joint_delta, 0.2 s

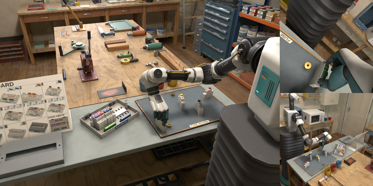R joints 1 48 106 87 -103 -88, 313 -343 72, 0 0 -100, -32 95 0, 25, tips 15 19 124, 15 73 125, 7 43 71, -10 40 63, -21 39 57. Torso joints 454. Base. Camera 554 555 812, -12 -84 -53, -99 15 -1

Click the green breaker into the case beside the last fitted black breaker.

R503524516527504519485t501520496i502481495m500500497r500500497l501501498 B500500500
